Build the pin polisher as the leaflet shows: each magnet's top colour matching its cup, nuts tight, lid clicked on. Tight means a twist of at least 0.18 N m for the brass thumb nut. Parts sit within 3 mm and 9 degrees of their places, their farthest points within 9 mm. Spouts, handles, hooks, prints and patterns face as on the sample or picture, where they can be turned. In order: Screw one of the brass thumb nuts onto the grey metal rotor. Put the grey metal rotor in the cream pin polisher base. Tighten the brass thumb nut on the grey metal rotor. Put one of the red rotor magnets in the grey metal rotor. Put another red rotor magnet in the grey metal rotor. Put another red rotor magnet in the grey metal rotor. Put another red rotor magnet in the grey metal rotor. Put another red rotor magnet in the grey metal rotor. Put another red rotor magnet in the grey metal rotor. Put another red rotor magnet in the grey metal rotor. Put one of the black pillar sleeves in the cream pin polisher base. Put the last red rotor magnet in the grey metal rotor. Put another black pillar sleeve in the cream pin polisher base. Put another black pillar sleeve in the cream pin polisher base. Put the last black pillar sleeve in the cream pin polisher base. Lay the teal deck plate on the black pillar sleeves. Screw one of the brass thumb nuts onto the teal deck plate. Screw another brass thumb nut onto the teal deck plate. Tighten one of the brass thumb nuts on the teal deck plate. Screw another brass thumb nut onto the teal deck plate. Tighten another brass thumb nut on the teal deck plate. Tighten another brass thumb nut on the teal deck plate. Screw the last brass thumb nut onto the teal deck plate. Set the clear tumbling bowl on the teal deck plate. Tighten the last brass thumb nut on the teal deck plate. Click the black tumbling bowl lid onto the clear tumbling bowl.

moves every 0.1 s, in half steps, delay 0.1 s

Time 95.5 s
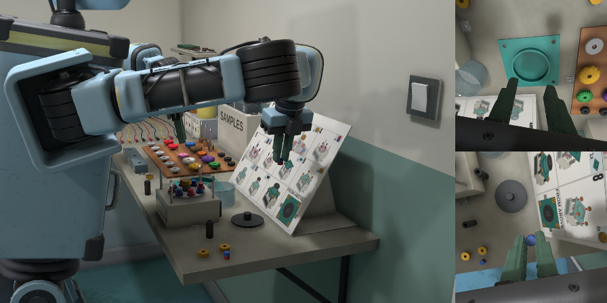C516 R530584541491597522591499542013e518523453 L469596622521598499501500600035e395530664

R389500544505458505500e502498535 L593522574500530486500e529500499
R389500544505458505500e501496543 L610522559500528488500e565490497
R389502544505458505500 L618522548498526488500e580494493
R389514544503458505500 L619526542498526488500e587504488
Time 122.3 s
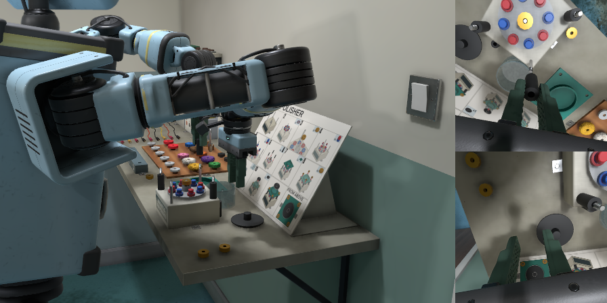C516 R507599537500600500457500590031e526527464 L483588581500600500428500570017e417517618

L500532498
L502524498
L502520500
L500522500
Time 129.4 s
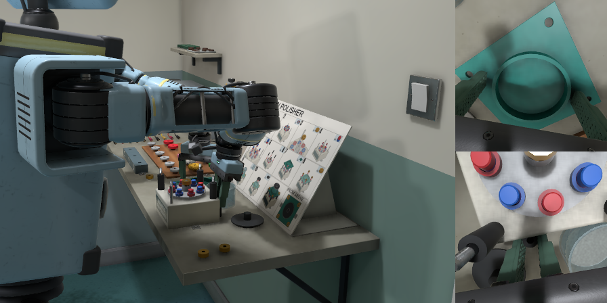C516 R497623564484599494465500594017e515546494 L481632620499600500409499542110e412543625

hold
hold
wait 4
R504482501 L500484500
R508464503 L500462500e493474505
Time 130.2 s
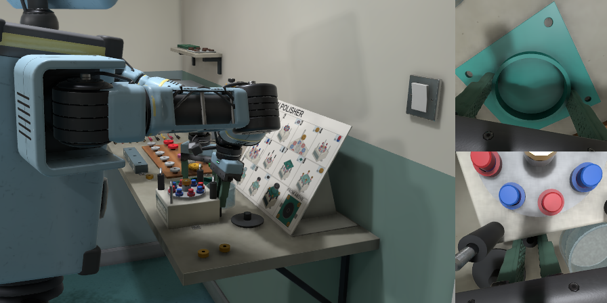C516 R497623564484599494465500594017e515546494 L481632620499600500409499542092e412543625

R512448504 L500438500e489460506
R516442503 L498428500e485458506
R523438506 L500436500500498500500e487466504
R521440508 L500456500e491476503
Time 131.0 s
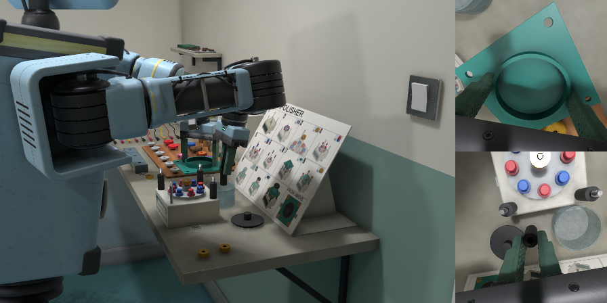C516 R499599564485599494460500592017e517532492 L481614620499600500409499542092e409532627

R419446452500476500500
R411458449500476502500
R413476449498478502500 L500498500
R419488452498480502500e496480497
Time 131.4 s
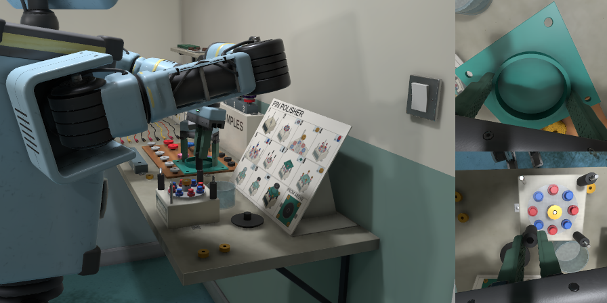C516 R482587554487599491444500583017e518524487 L481614620500600500409499542092e409533626

R437496463500486502500
R459500477500492500500
R482502489
R494500497500498500500
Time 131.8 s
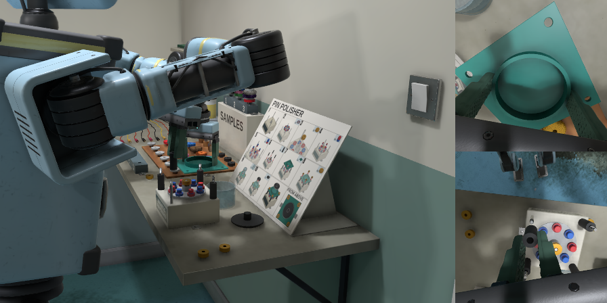C516 R469585546488599489436500576017e517521487 L481614620500600500409500542092e409532626

R500500500
hold
R500504500
R500516500
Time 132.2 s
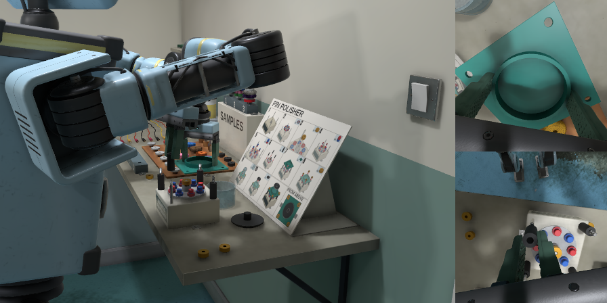C516 R468585545488599489435500576017e517521487 L481614620500600500409499542092e409532626

R500528500
R500530500
R498526500
R498520500
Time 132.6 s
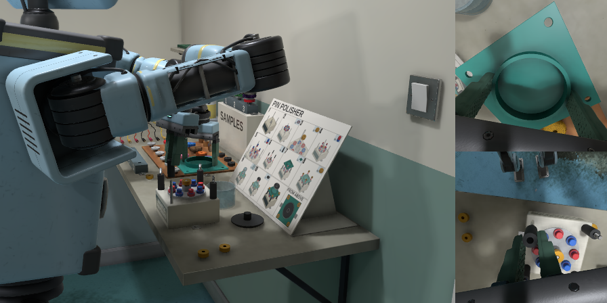C516 R468590545488599489435500576017e517524488 L481614620500600500409499542092e409532626

R500520500
R500532500
R500546500
R500552500
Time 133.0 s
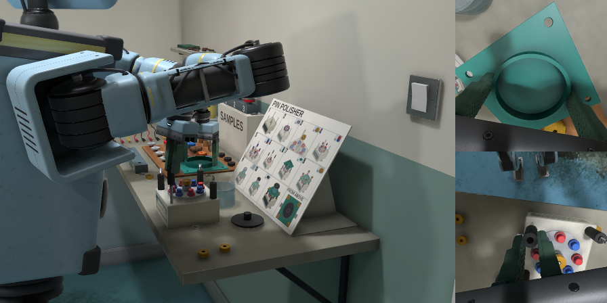C516 R468596545488599489435500576017e518527489 L481614620500600500409500542092e409532626

R500550500
R500540500500500500500e497516508
R498526498
R498512500
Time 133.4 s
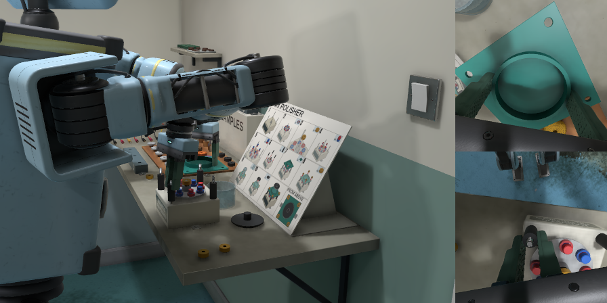C516 R468606545488599489435500576017e518532490 L481614620500600500409499542092e409532626

hold
hold
hold
R500500500
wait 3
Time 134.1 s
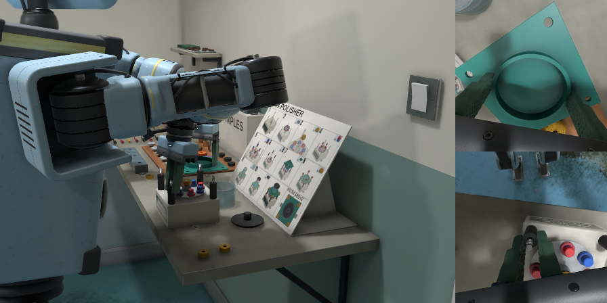C516 R468607545488599489435500576017e517533490 L481614620500600500409499542092e409532626

R500500500500500500513 L501484492
L501464484
L501440472
R498498498 L503422460
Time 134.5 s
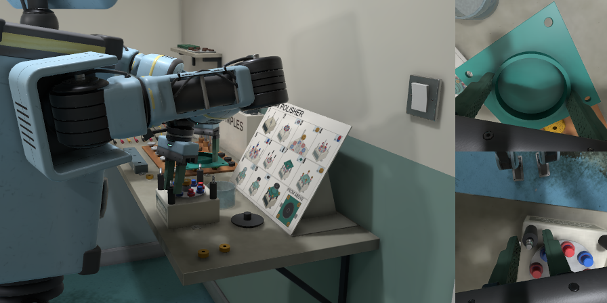C516 R468607546488599489435500576030e517533490 L481609618500600500409500542092e408530626

R500480500 L504410450e500448490
R502458500 L504408442e502446486
R503430492 L506414430e507452483
R508410479500500498500 L506428418498500500500e516458478
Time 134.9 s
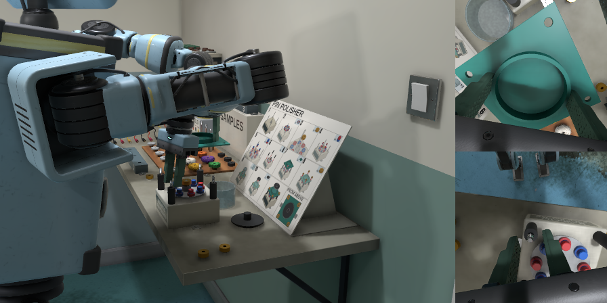C516 R468601545488599489435500576030e517530490 L482589607500600501409500541092e408520624

R524412451503500496500 L508448406e525464474
R538428419505500495500 L509466396e536472467
R544438404505500493500 L510492390e544484465
R544438404507500493500 L510508390e549490462
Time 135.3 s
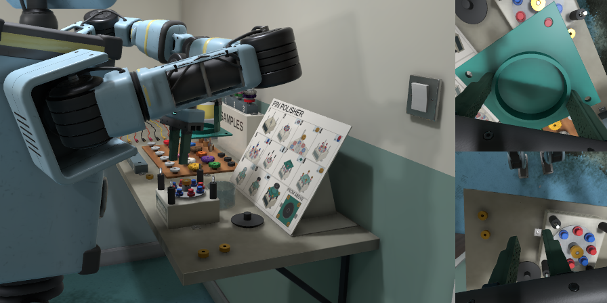C516 R474584532491599492435500576030e521519476 L484579586500600500409500541092e413512619

R544440404505500493500 L510530394e553502460
R544438404505500493500 L509540400e554508456
R542440408505500493500 L507548410500500500500
R538444415505500493500 L507550422
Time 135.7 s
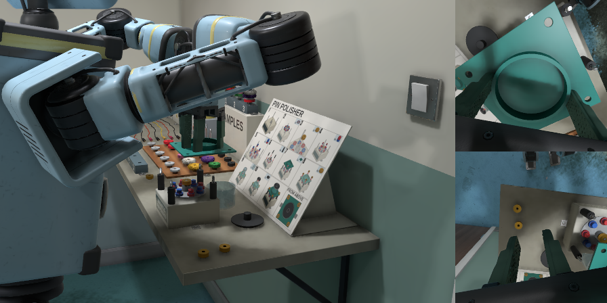C516 R483570511497600498435500576030e524513449 L486586563500600500409500541092e425512610

R529460436503500494500 L505542444
R521472459 L503528468
R509486481 L500514486
R503496496
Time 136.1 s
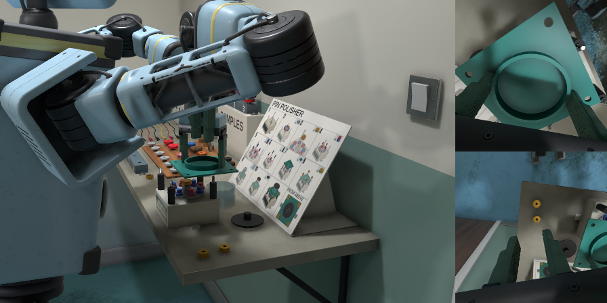C516 R489562499499600500435499576030e521513429 L486594552500600500409500541092e432516603

hold
hold
L488500512
L473502526
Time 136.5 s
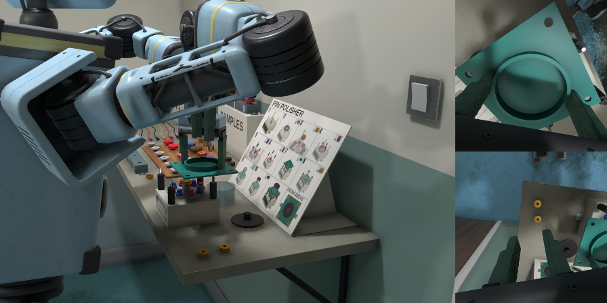C516 R489562499500600500435500576030e521514429 L486594552500600500409500541092e433516603

L461504540
L454506543e461492538
R500500500 L462512536500500502500e466494531
L474518524
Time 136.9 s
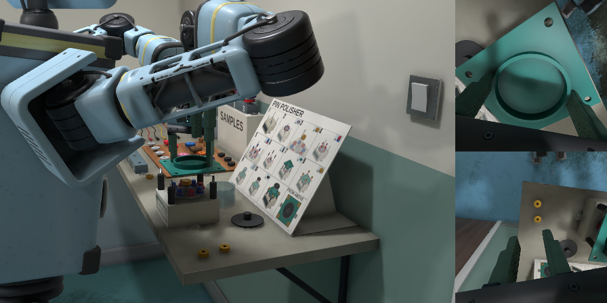C516 R489562499499600500435500576030e521514429 L478596560500600500409500541092e426515610

L488520512
L495522503
L500518500
L500514500
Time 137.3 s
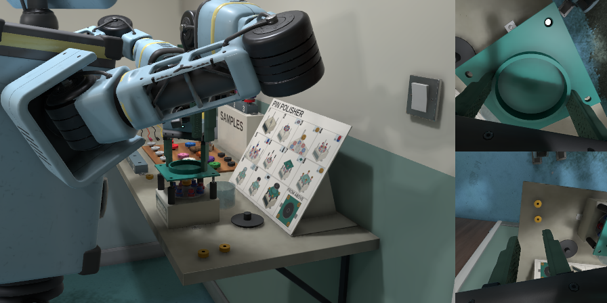C516 R489562499500600500435500576030e521514429 L475600563499600500409499541092e423517613

L500508500
hold
L500500500
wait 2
L500504500
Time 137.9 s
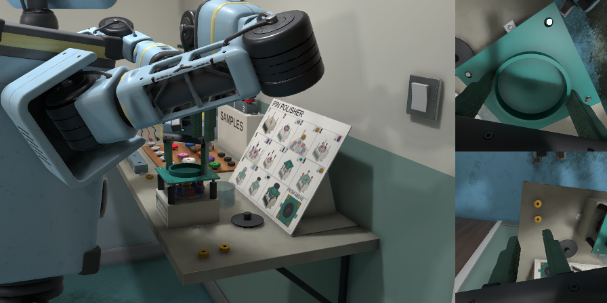C516 R489562499500600500435500576030e521514429 L475602563499600500409499541092e424518613

L498510500
L500514500
L500516500
L500510500
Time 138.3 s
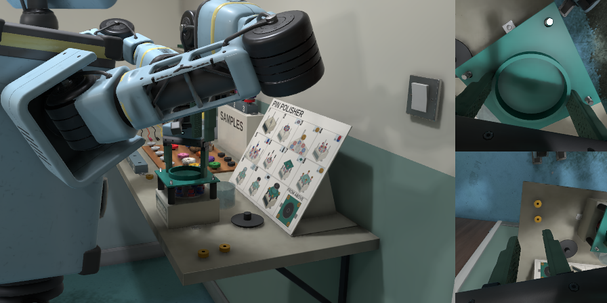C516 R489562499500600500435500576030e521514429 L475604563499600500409499541092e424519613

hold
hold
R503516505500498498512 L500502500500500500510
R509536510500496498500e505510505
R514560514500494500500e510524512
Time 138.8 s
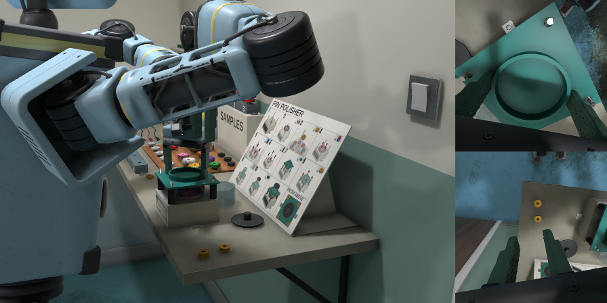C516 R489563499500600500434500576039e521514429 L475605563499600500409499541102e425520613

R517580519500492500500e513532518 L500494500
R520596524500492500500 L500480500
R522600526502490500500 L500456502500498500500
R522604526500490500500 L485434516498490500500
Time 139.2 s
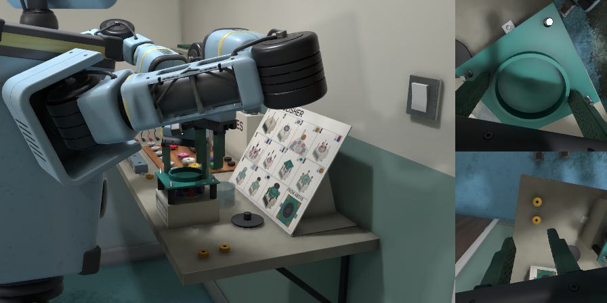C516 R493580503500600500431500572042e524521433 L475603563499600500409499541102e424519613

R522604524500490500500e513548531 L468420533496478501500e442454529
R520602526500490498500e509546530 L446432556491460503500e414462544
R518602523500490498500e507550530 L431464572487448504460e393488557
R515598521502492500500e506546525 L433516572486440502460e397516558
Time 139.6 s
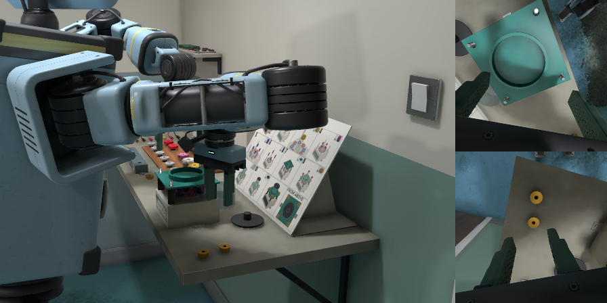C516 R498603509500600499425500566042e527532439 L468588569499600497403500525102e412511619

R510592512 L443570561486440502460e416544551
R507566505500498498500 L458598546488448500460e441556539
R504540501 L472606532490458498465e465556525
R498522498500500500500 L490612512492468499500e500558514
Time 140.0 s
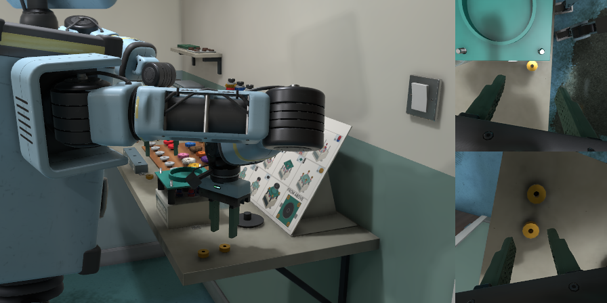C516 R501621512500600500423500563042e528541444 L456599583502599486402500482058e393518630

L507602495496478497500e524552502
L510578488498488498500e529540497
L508550489
L501528496
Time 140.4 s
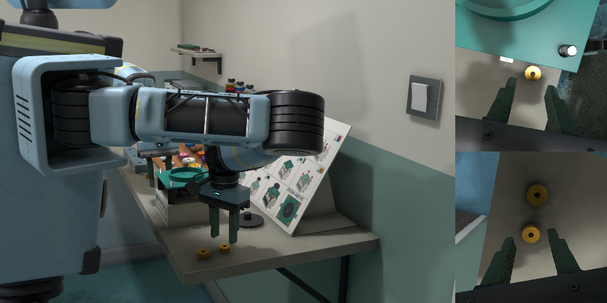C516 R501624512500600500423500563042e528542445 L456620583506598483406500465037e396529631

L500506498
hold
hold
R502516502 L501518496
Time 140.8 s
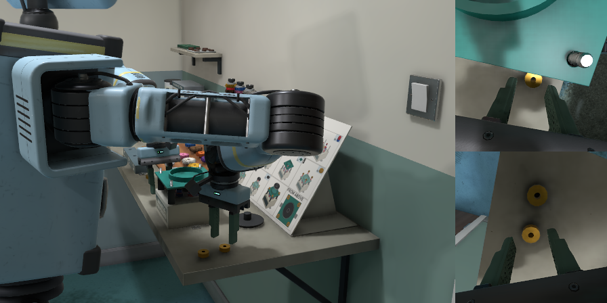C516 R500624512500600500423500563042e528543445 L456624583507598483407500465037e397531631

R504530503 L499534494
R502532500 L499536494
R500524500 L503526496e506524499
R500514500 L501514496e502518498
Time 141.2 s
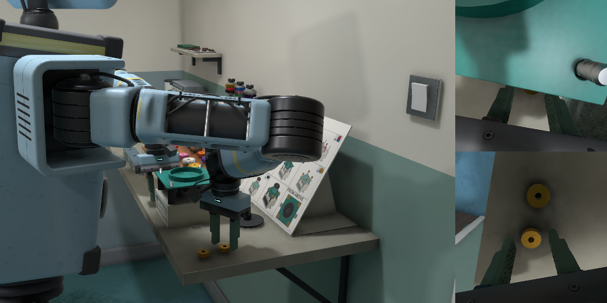C516 R501629512500600500423500563042e528545446 L456629581506598483406500465037e399535631

hold
L500500500
hold
hold
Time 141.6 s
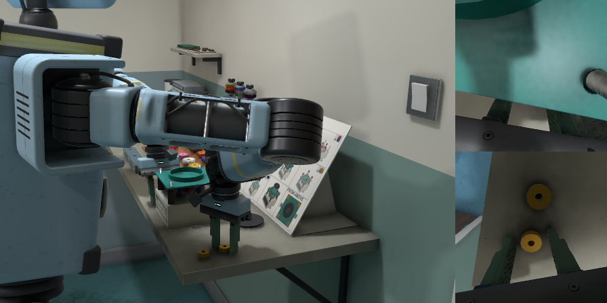C516 R501630512500600500423500563042e527546446 L456631581507598483406500465037e399537631

R500498500500500500476 L500498500500500500480
hold
L500500500
hold
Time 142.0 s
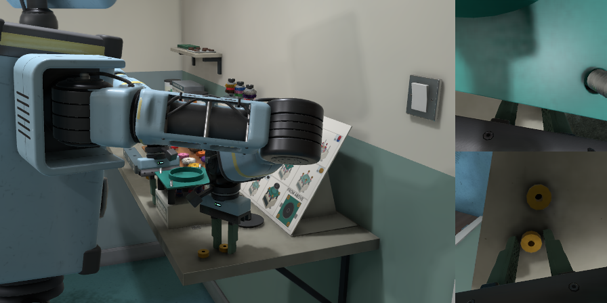C516 R501630512500600500423500563025e527546446 L456631581506598483406500465023e399537631

hold
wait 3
R500484500 L499480504
R500466500 L497458508
R500440502 L496442510
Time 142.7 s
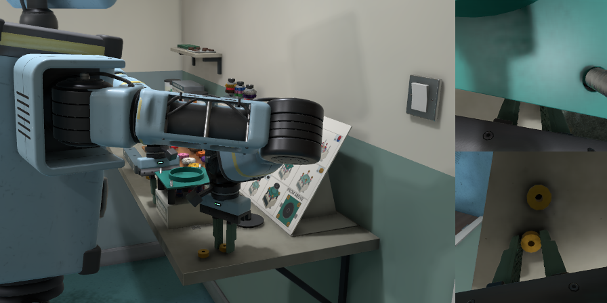C516 R501629512500600500423500563024e528546446 L456630581506598483406500465023e399536631

R497424504500500500500 L494434513
R487414520 L489430516502504502500
R471418538 L484430513500510502500e467460505
R465430549 L490416498500524500500e480454499
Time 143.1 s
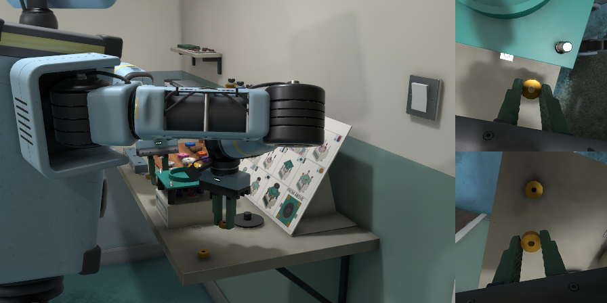C516 R500614514500600500423500563024e528538445 L454616584506598483406500466023e392529632

R465444551 L502404478500538500500e499452492
R473458540 L512414455500552500500
R482474525 L518438442500560500500
R492488511 L519468444500548502500
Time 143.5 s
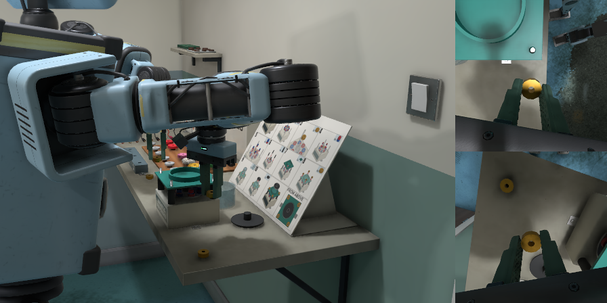C516 R492601524501600500423501563024e527532457 L454597580502598482400500492023e392520631

L515486456500528500500
L508496475500512500500
hold
hold
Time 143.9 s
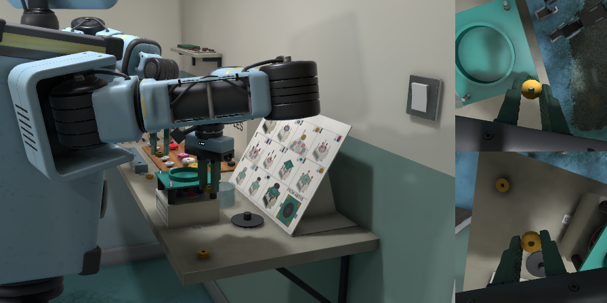C516 R491599525500600500423500563024e527531458 L457592571497598483401500517023e401518627

hold
L500516502
L502530500500500502500
L502534500
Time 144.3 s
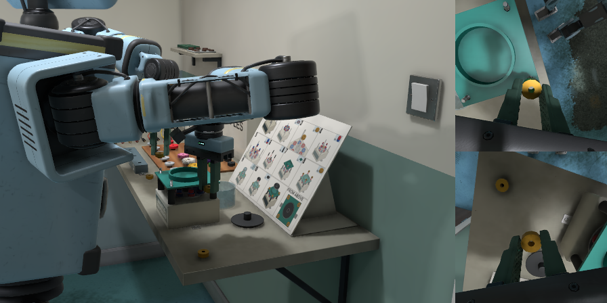C516 R491599525500600500423500563024e527531458 L457594571497598482401500517023e401518627

L500526502e506508499
L500520500e504504499
L500516500e502504500
L500518500
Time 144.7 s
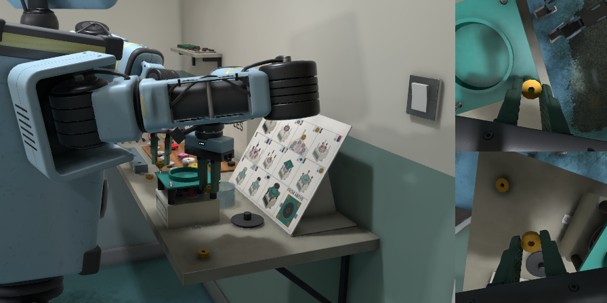C516 R491599525500600500423500563024e527531458 L457600571496598482401499517023e403521627

L500518500
L500510500
hold
hold
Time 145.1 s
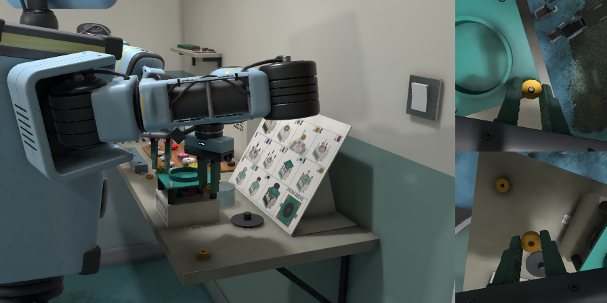C516 R491599525500600500423500563024e527531458 L457603571496598482401499517023e403522627

L500500500
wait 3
L500500500500500500511
hold
hold
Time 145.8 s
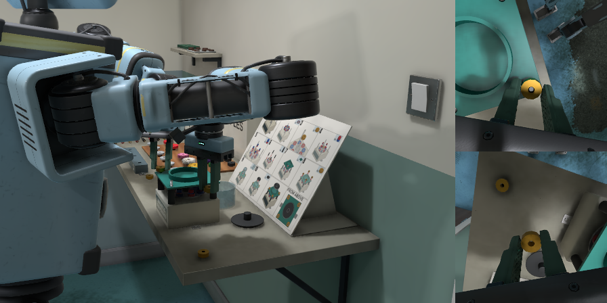C516 R491599525500600500423500563024e527531458 L457603571496598482401499517034e403522627

hold
hold
L500502500508496499500
L500504502517488497500
L500502500523474498500
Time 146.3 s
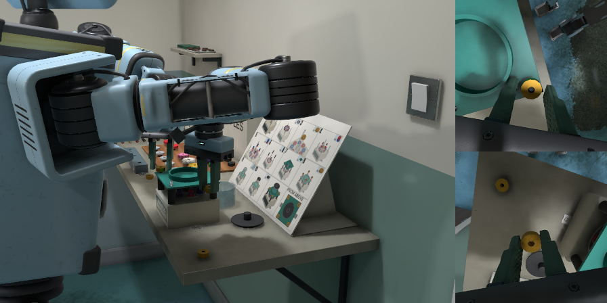C516 R491599525500600500423500563024e527531458 L457603571497599486401499515034e404522627

L500500500524460500500
L500502500516448501500
L500502500506444499500
L500502500502452500500e505492495
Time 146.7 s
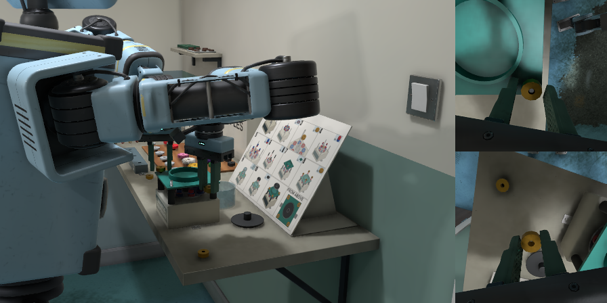C516 R491599525500600500423500563024e527531458 L457603571499600500402499482034e409517623

L500502500500466500500
L500500500500482500500
hold
hold
